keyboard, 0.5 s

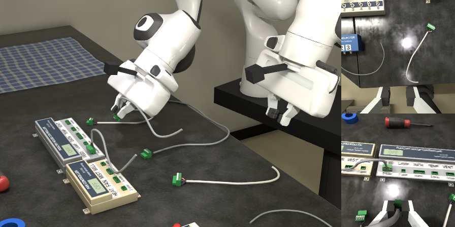R -132 502 1113, -63 69 -36, -53 -4 85, 9. L 202 418 895, -34 93 -15, -43 -1 90, 23. Camera 598, -1 42 91, 100 2 0

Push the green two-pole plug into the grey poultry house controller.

R> a57 f31 s17 k1 e3 l2 x9
